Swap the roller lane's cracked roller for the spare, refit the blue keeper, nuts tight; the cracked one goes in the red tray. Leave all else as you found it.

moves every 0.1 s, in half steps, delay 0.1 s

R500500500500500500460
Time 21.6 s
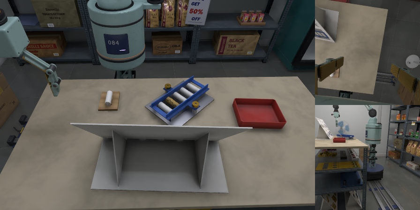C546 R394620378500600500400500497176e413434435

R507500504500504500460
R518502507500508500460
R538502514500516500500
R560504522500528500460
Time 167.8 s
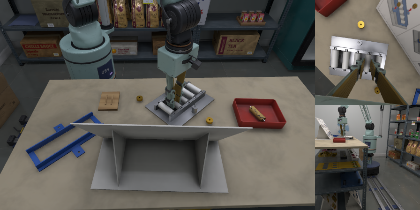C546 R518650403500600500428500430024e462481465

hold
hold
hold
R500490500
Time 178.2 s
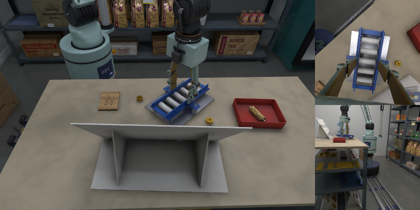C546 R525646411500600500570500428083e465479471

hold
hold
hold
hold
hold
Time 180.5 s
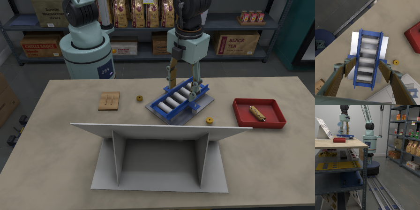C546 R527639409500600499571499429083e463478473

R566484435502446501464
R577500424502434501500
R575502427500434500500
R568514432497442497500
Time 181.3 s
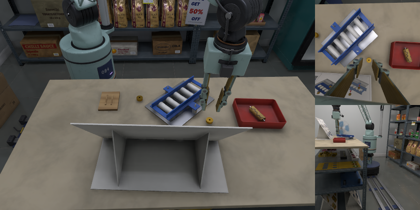C546 R552642385498600501599502490040e481498455

R501536498
R500516500
hold
R500500500
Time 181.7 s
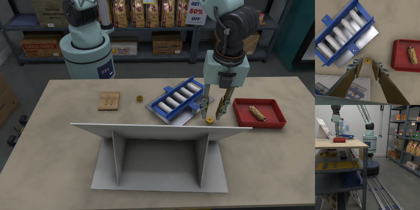C546 R552648385499600500599501490040e482500454

hold
R500502500
R500506500
R500514500
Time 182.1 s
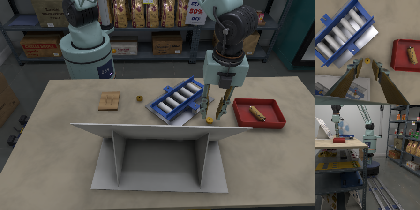C546 R552648385500600500599500490040e482500454

R498524499
R498530499
R501526498
R500518500
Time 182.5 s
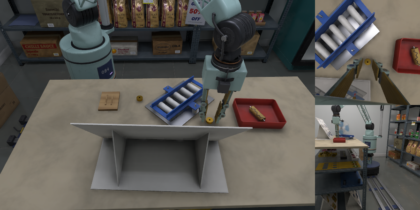C546 R552654384499600500599501490040e483502452

R500508500
hold
hold
R500498500500500500478
hold
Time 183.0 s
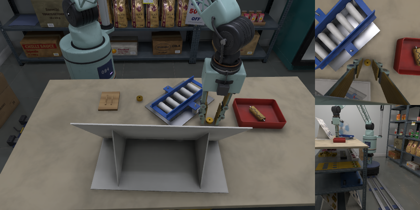C546 R552655384499600500599501490040e484502452

hold
hold
hold
hold
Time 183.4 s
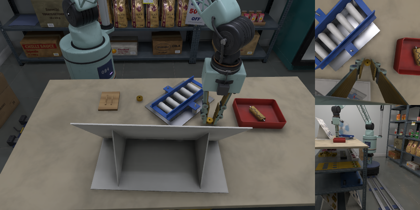C546 R552655384499600500599501490026e484502452

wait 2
R500486500
R500470500
R499440502
R495424506500496500500
R483428517500478500500
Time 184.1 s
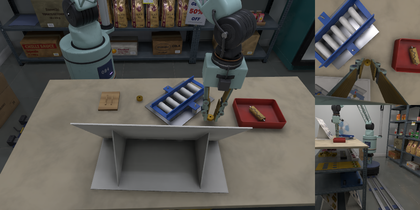C546 R552646385500600499599500490026e480497456

R471452528502458501500
R463478534502442501500
R461492537502432501500
R461502537502434501500
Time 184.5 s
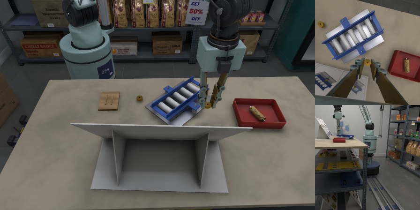C546 R545637391501600499597500524026e473489462

R463508534503444503500
R475516523503468503500
R488520511
R496514505
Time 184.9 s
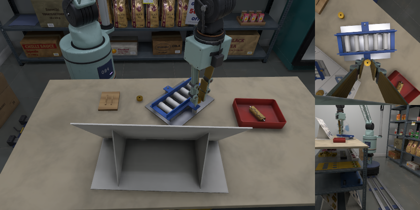C546 R539640397501600499584500555026e471486464

R499504502502500501500
hold
hold
hold
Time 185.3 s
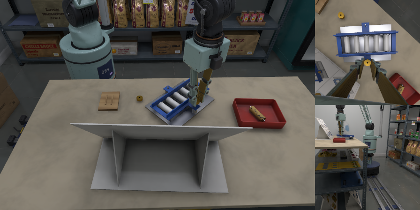C546 R539641397500600500584500555026e471486464

R498500499
R498502499
R498506499
R500510500
R500510500
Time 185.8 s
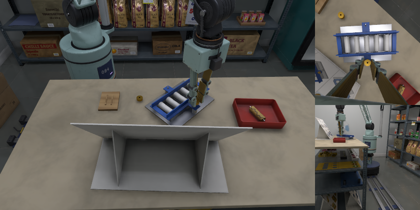C546 R539642397500600500584500555026e471487463

R500510500
R500510500
R500510500
R500506500
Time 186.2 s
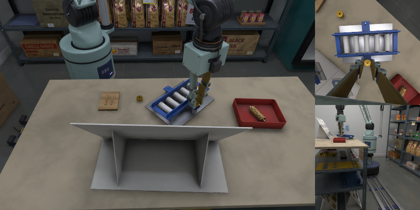C546 R539644397500600500584500555026e472488463

R500500500
hold
hold
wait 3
R500500500500532500500
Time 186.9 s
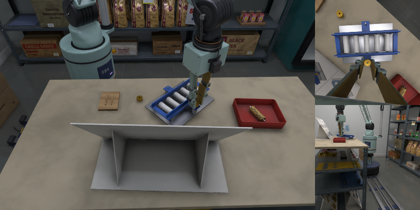C546 R539644397500600500584500555026e472488463

R500500500498566499500
R500500500500580500500
R500500500500580500500
R500500500500580500500
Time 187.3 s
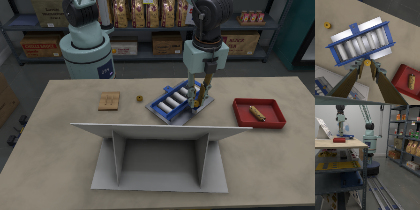C546 R539644397500600500599500511026e472488463

R500500500500578500500
R500500500500578500500
R500500500500580500500
R500500500500580500500
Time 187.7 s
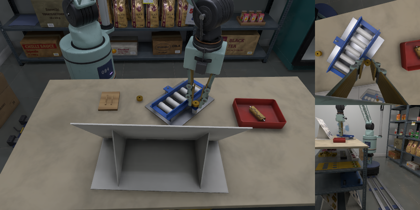C546 R538644397500600500588500453026e472488463

R500500500500580500500
R500500500500580500500
R500500500500580500500
R500498500500578500500
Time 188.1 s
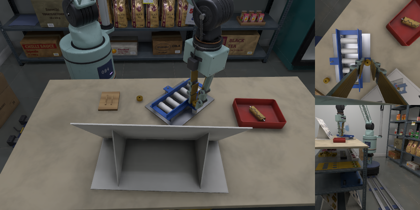C546 R538644397500600500546500411026e472488463

R500498500500578500500
R500498500500580500500
R500498500500580500500
R500498500500580500500
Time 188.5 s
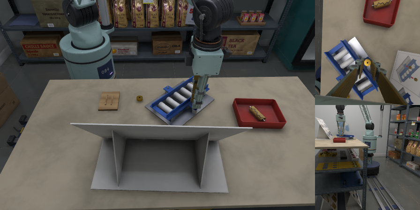C546 R538644397500600500488500401026e472488463

R500498500498580499500
R501498498500580500500
R501498498500580500500
R501498498500580500500
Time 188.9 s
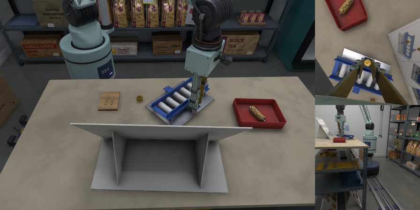C546 R538644397500600500433500425026e472488463

R500498500498580499500
R501498498498580499500
R501498498500578500500
R500498497500578500500
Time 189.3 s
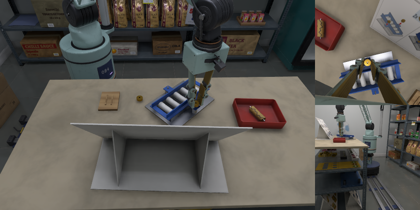C546 R539644397500600500403500476026e472488463

R498498499498580499500
R498498499497580500500
R501498498500580500500
R501498498500580500500
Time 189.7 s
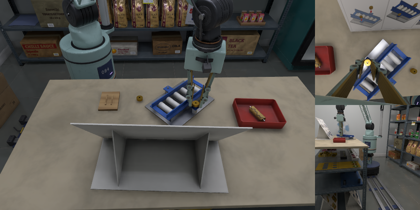C546 R539644397500600500406500535026e472488463

R498498499500580500500
R498498499500580500500
R498498499500580500500
R498498499500580500500
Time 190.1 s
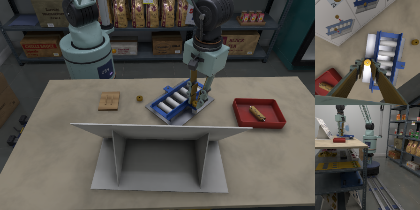C546 R539644397500600500443500582026e472488463

R498498499500578500500
R498498499500580500500
R498498499499580502500
R498498499500580500500
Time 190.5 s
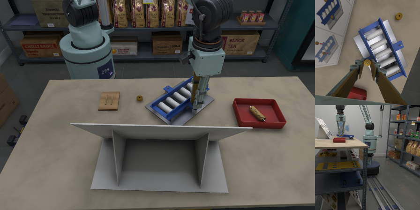C546 R539644397500600500500500600026e472488463

R498498499500580500500
R498498499500574500500
R500498500499546502500
hold
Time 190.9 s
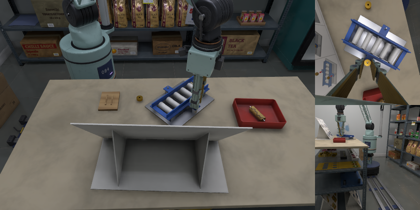C546 R539644397500600500553500585026e472488463

hold
R498498499500500500500
hold
R498498499500500500510
R500498500500496500506
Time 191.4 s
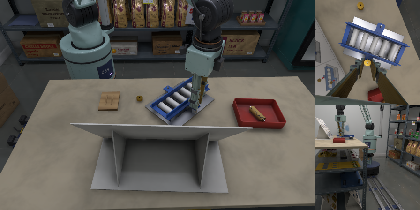C546 R539644397500600500555500583026e472488463

R500500500500484500500
R500502500500458500500
R500502500499432502500
R499500502500420500500
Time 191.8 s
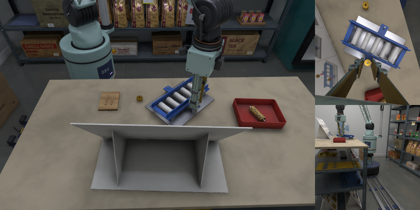C546 R538644397500600500536500593032e472488463

R499500502500418500500
R498500499500418500500
R502500501500418500500
R500500500500418500500
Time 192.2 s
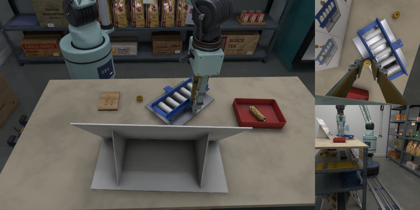C546 R538644397500600500475500597032e472487463

R500500500500418500500
R500500500500418500500
R500500500500420500500
R500500500500418500500
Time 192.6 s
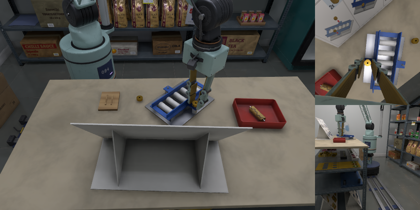C546 R538644397500600500423500564032e472487463

R500500500500418500500
R500500500499418502500
R500500500499420502500
R500500500502420501500
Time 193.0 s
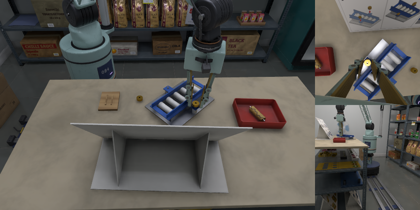C546 R538644397500600499400500508032e472487463

R500500500502418501500
R500500500500418500500
R500500500500418500500
R500500500500418500500
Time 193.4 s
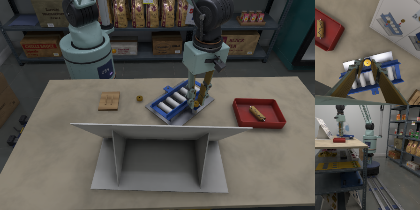C546 R538644397500600500414500449032e472488463

R500500500500418500500
R500500500500420500500
R500500500500420500500
R500500500500418500500
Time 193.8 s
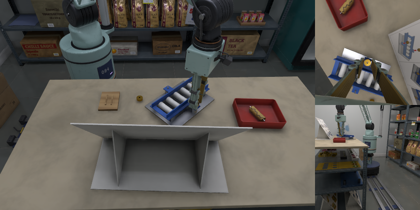C546 R539644397500600500459500409032e472488463

R500498500500418500500
R500500500500418500500
R500502500500418500500
R500500500500418500500
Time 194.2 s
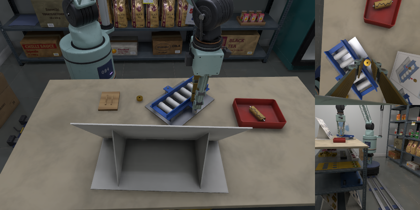C546 R538644397500600500521500402032e472488463

R500500500500420500500
R500500500500420500500
R500500500500418500500
R500500500500418500500
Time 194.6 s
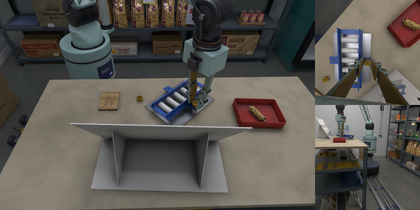C546 R539644397500600500573500432032e472488463

R500500500500418500500
R500500500500418500500
R500500500500418500500
R500500500500420500500
